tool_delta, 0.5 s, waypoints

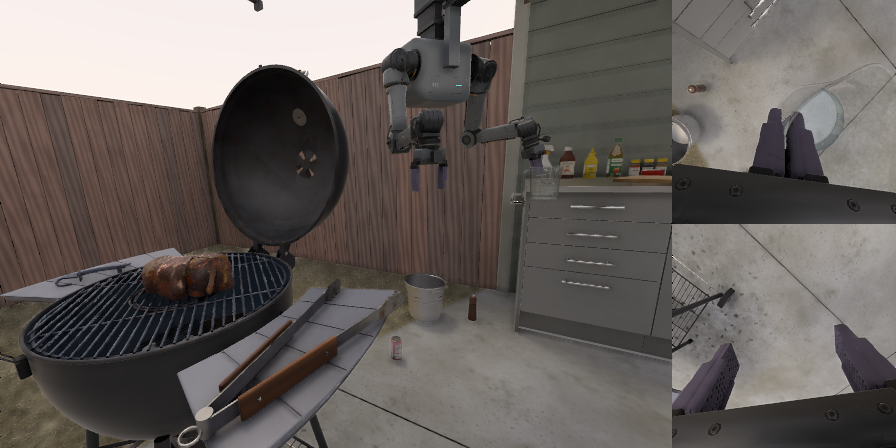R 308 89 948, 0 100 0, 94 0 33, 94. L 945 85 1334, 29 95 -7, -1 -8 -100, 8. Base. Camera 1085, -1 21 98, 100 6 0

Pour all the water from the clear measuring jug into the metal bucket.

R500500499500500500500 L381467513503499490492 B500500500
